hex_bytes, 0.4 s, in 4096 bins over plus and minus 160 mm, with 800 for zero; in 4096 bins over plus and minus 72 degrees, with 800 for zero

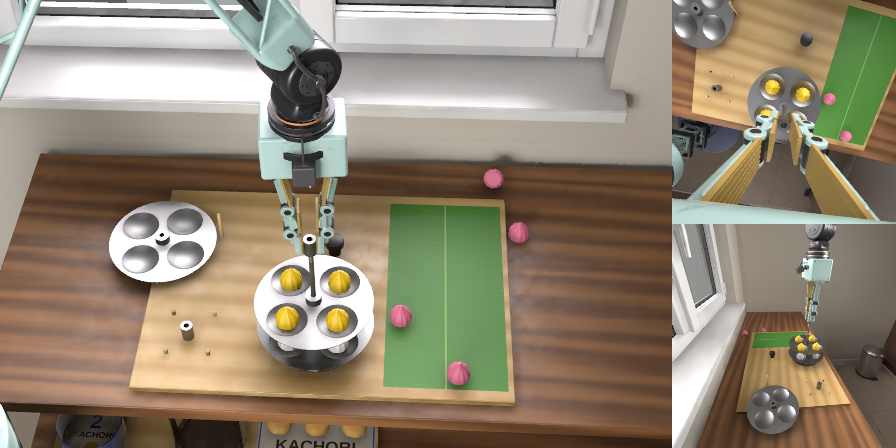R -69 1244 1086, 0 100 0, 100 0 3, 18. Base. Camera 1509, -2 75 67, 100 2 0

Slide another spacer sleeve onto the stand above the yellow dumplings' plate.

8098078C3800800800F16800800800
